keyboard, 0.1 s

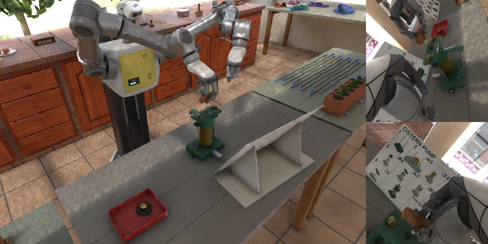R 84 483 880, 2 100 0, 75 -2 -66, 17, tips 16 35 134, 25 67 136, 7 68 135, -11 46 60. L 209 500 1064, 0 100 0, 34 0 94, 13, tips 16 -30 123, 18 -72 124, 7 -47 80, -11 -44 71. Base. Camera 765, -2 57 82, 100 3 0

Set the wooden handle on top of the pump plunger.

R> f4 x15
